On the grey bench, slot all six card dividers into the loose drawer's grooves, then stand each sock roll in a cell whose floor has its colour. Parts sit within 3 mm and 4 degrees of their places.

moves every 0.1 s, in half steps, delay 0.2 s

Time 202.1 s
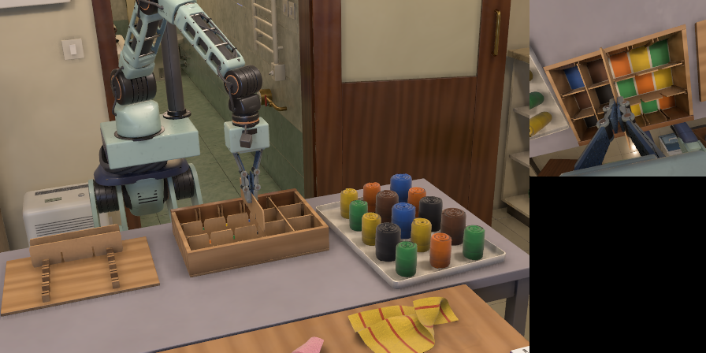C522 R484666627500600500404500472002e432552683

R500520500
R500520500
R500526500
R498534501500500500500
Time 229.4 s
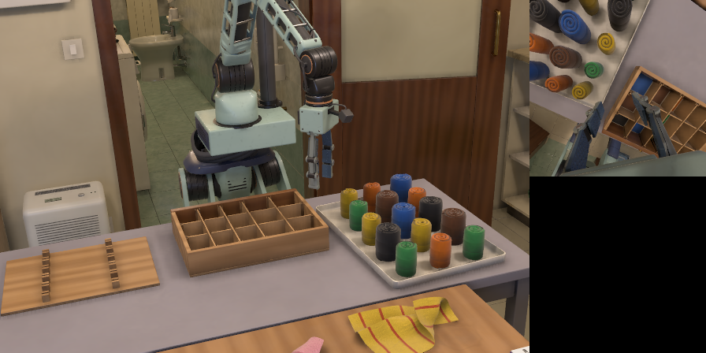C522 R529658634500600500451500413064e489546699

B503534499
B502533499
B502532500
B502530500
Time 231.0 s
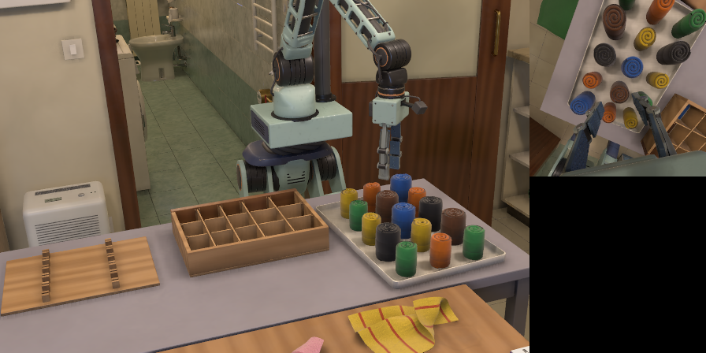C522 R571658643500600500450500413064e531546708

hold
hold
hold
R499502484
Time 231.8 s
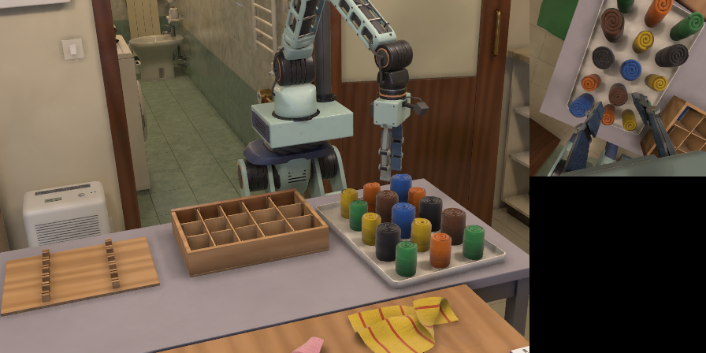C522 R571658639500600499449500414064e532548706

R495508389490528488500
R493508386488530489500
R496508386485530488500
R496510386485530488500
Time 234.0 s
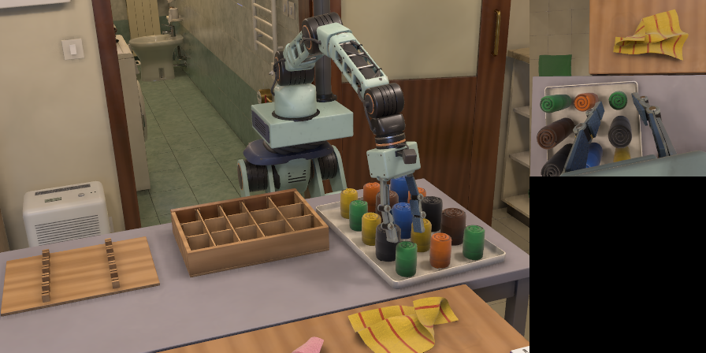C522 R568670579514596477415500448064e534582677

R500512500
R500508500499500498500
hold
hold
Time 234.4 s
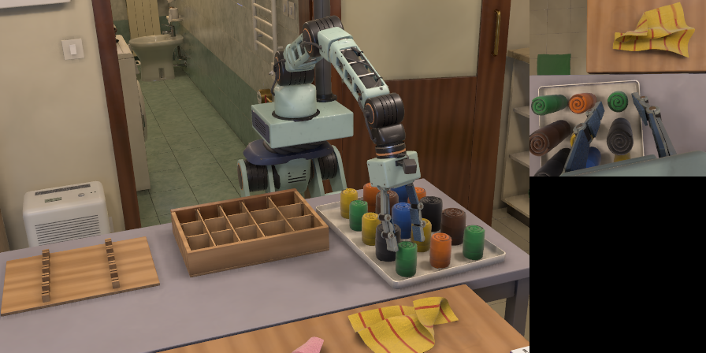C522 R568674579514596477415500448064e534583676

hold
R500500500500500500477
hold
hold
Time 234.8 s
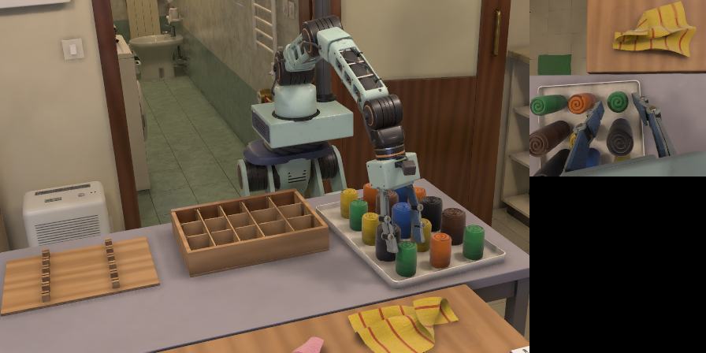C522 R568675579515596477415500448064e534583676

hold
hold
hold
R500492500
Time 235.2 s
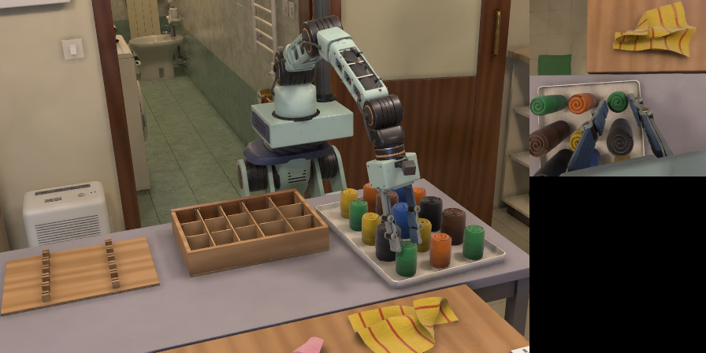C522 R568675579515596477415500448046e534583676

R500480500
R499456498
R501430497
R494414502
R483412504
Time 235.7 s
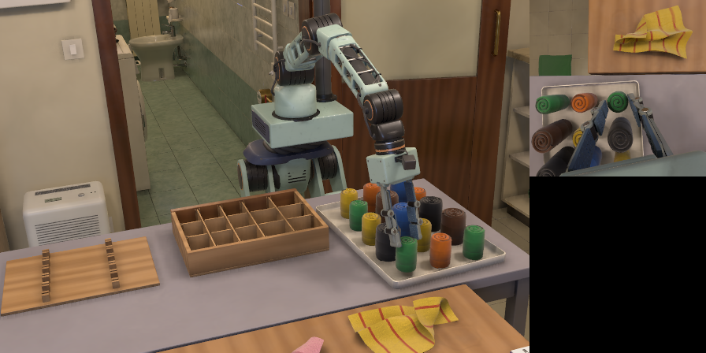C522 R568670579515596476415500448046e533581677

R461428506501498502500
R434452512501496502500
R412474514500494500500
R399488517502494499500
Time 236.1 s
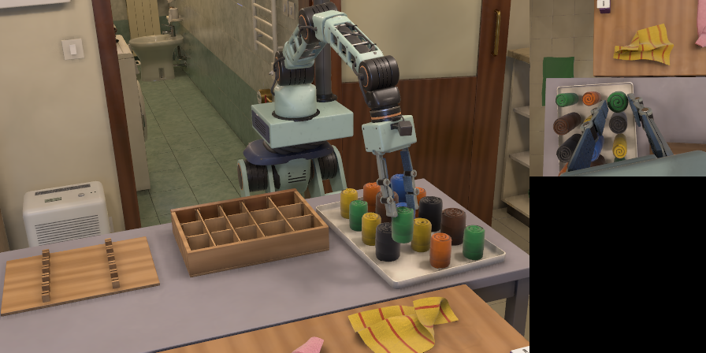C522 R564652580514596476415500447046e531575680

R395498518502494499500
R395502518500492500500
R393500519500492500500
R396500520501492502500
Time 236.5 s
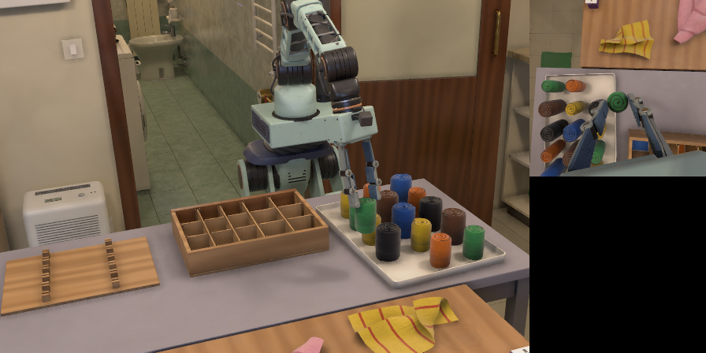C522 R543649583516596477417500444046e519566684

R397500517501492502500
R395500518500492500500
R394500521502494499500
R393500519501494502500
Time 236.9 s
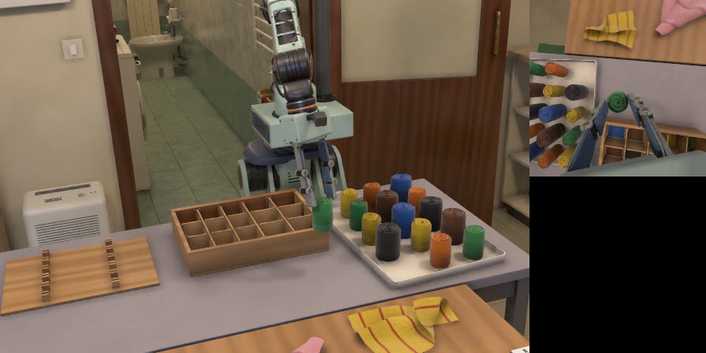C522 R520649588517596478421500438046e507563688

R395500518501492502500
R393500519500492500500
R395500518500492500500
R397500517501492502500
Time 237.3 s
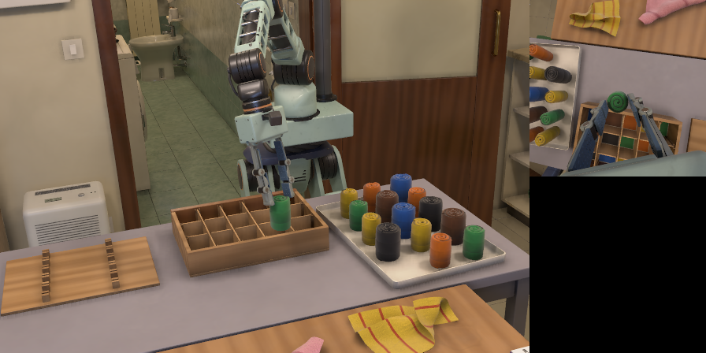C522 R497649592518596480425500434046e496563691

R397502517501494502500
R393502519500494500500
R400502519500494500500
R413504516
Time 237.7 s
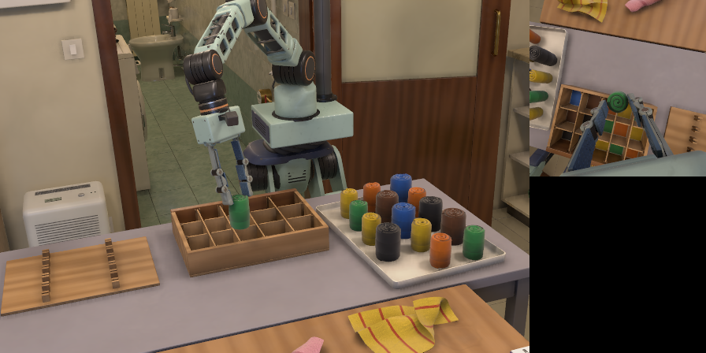C522 R474649596519596481429500430046e485567692

R435508511
R455510508
R478510502
R494512502
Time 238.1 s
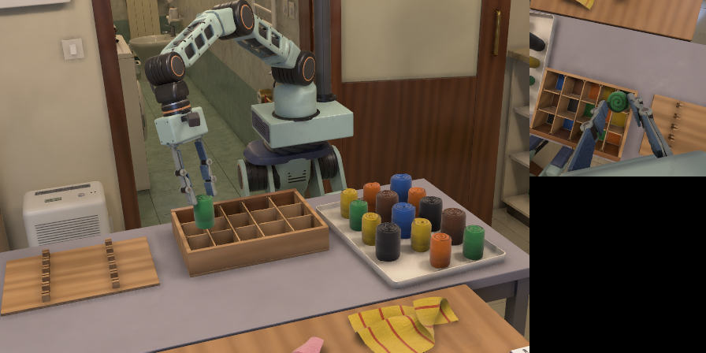C522 R455650599520596482431501428046e476573692

R500508500
R500504500498498501500
R500502500
R500502500500500500500
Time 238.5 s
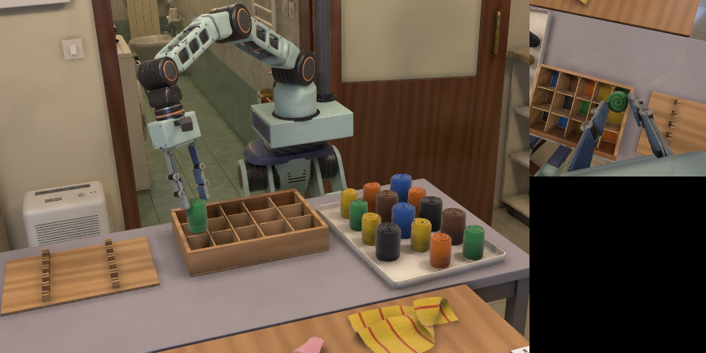C522 R453652600520596482431500428046e475575692

R500500500
hold
hold
R501514502499500498500
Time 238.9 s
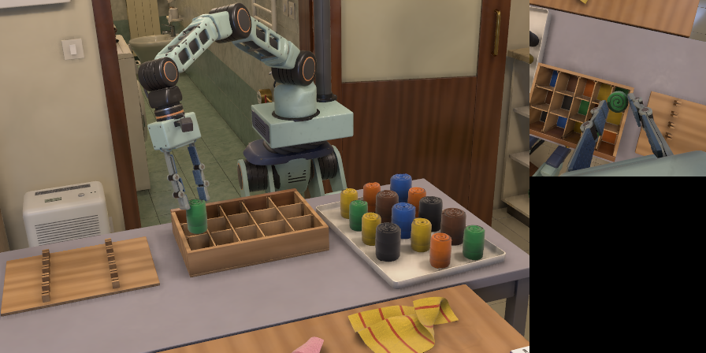C522 R452652600520596481431500428046e475575692

R502530503
R500550504501500497500
R501562502
R500568500499500498500
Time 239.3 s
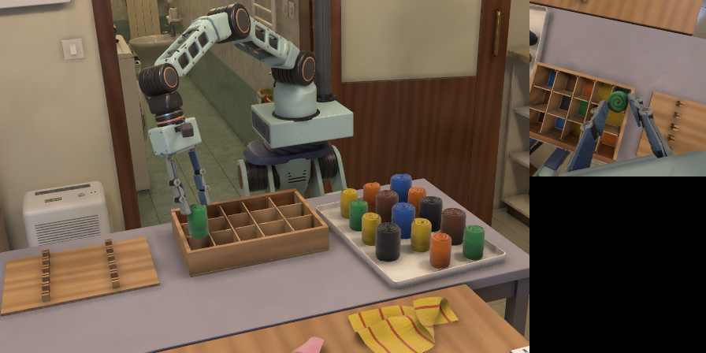C522 R453657600520596481431500427046e474575692

R500562500
R500544500
R500530500
R500520500
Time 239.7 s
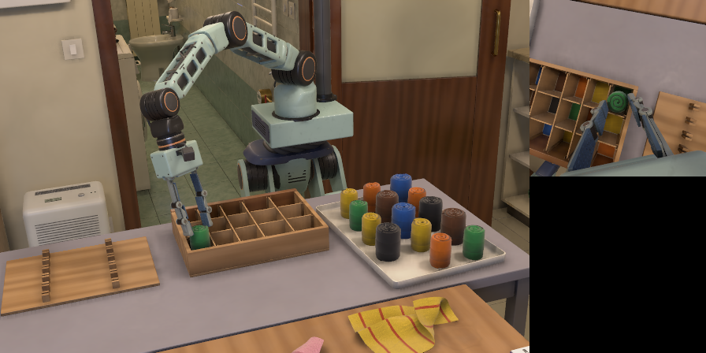C522 R453671600522596481431501427046e472579691

R500512500
R500506500
R500504500
hold
